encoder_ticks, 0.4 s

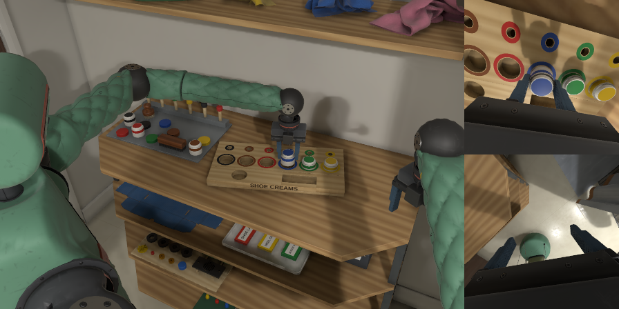R joints 70 48 -52 107 -97 115 -127, 752 -290 1079, 0 0 -100, 0 -100 0, 110. L joints 81 45 -89 90 83 -84 93, 859 267 865, 0 0 -100, 73 -69 0, 46. Torso joints 644. Camera 101 -636 1773, 41 68 -61, 84 -54 -5
2846,2599,1457,3267,943,3358,599,110,2974,2558,1032,3078,2994,1089,3103,46,644

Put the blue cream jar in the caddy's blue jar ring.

2846,2599,1457,3267,943,3358,599,110,2967,2555,1031,3074,2989,1094,3103,40,644
